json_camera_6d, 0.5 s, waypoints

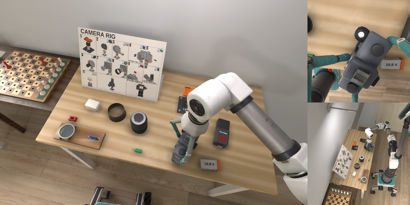R 122 146 669, -3 52 85, 81 51 -28, 113, tips 0 -25 195, 75 32 201, -75 31 201. Base. Camera 767, 2 -53 -85
{"arm": {"position": [0.122, 0.146, 0.669], "rotation": [0.582, -0.685, 0.438, 0.813, 0.508, -0.284], "gripper": 0.113, "thumb": [0.000, -0.025, 0.195], "index": [0.075, 0.032, 0.201], "middle": [-0.075, 0.031, 0.201]}, "base": [0.000, 0.000, 0.000]}

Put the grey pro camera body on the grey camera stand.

{"arm": {"position": [0.135, 0.009, 0.576], "rotation": [0.019, -0.846, 0.532, 0.999, 0.034, 0.018], "gripper": 0.097, "thumb": [0.000, -0.010, 0.190], "index": [0.014, 0.012, 0.200], "middle": [-0.013, 0.012, 0.200]}, "base": [0.000, 0.000, 0.000]}
